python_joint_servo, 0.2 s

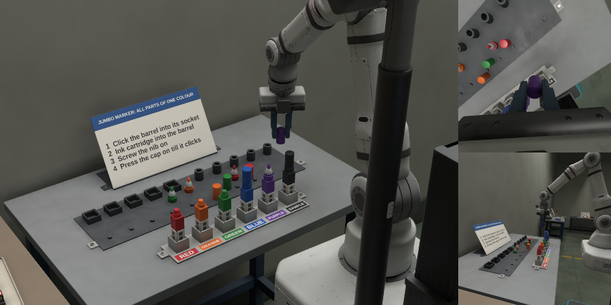R joints 6 13 119 0 48 24, 488 -46 173, 1 -1 -100, -49 -87 0, 22. Torso joints 490. Base. Camera -820 907 1036, 74 -45 -49, -52 -85 -1
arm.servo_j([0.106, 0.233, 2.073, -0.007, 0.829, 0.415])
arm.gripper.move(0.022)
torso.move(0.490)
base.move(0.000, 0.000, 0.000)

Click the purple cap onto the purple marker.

arm.servo_j([0.013, 0.132, 2.155, 0.006, 0.850, 0.177])
arm.gripper.move(0.000)
